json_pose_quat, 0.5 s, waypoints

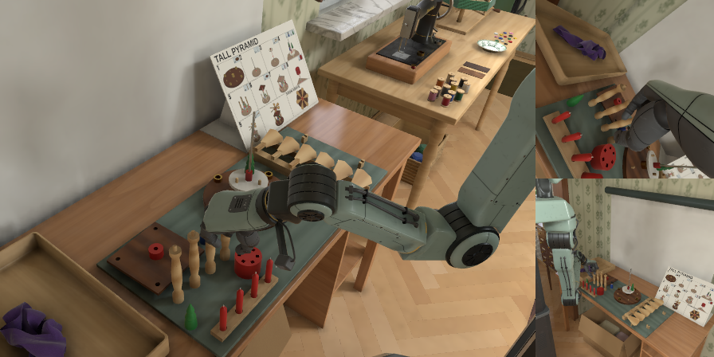R 451 331 163, 22 -24 -95, 88 47 8, 15, tips 20 33 149, 20 80 150, 8 53 89, -13 49 80. Base. Camera 30 777 821, 48 -62 -62, -75 -66 8
{"arm": {"position": [0.451, 0.331, 0.163], "rotation": [0.157, 0.514, 0.842, -0.047], "gripper": 0.015, "thumb": [0.020, 0.033, 0.149], "index": [0.020, 0.080, 0.150], "middle": [0.008, 0.053, 0.089], "ring": [-0.013, 0.049, 0.080]}, "base": [0.000, 0.000, 0.000]}

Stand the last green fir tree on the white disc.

{"arm": {"position": [0.433, 0.453, 0.108], "rotation": [0.204, 0.458, 0.862, -0.075], "gripper": 0.014, "thumb": [0.019, 0.032, 0.149]}}
